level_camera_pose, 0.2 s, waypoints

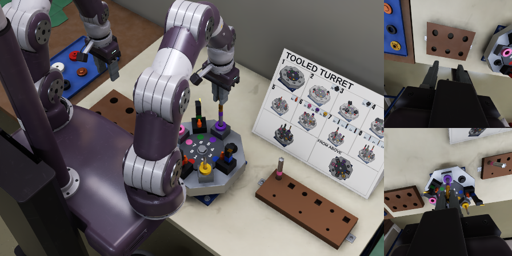R 38 1111 1019, 0 100 -1, 77 -1 -64, 12. L -297 1105 1130, 0 100 0, 77 0 -64, 45. Base. Camera 1362, -3 77 63, 100 4 0
R509778505500600499577499436012 L426776533500600500577500436045 B500500500

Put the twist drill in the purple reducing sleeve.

R509779505500600499577499436000
